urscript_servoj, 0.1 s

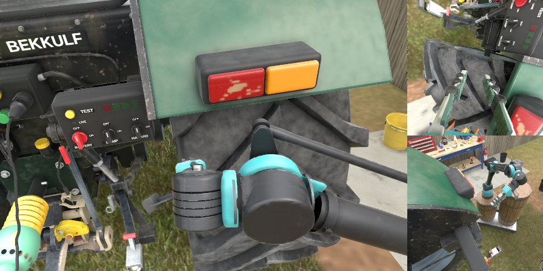R joints -123 19 64 -54 81 -7, 26 610 1380, 58 57 -59, 41 42 81, 40. Camera -331 288 1838, 64 49 -59, 57 -82 -7
servoj([-2.1538, 0.3363, 1.1249, -0.9368, 1.4141, -0.1290])
rq_move(167)

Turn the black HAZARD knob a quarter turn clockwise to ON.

servoj([-2.1452, 0.3895, 1.2125, -1.0834, 1.3859, -0.4653])
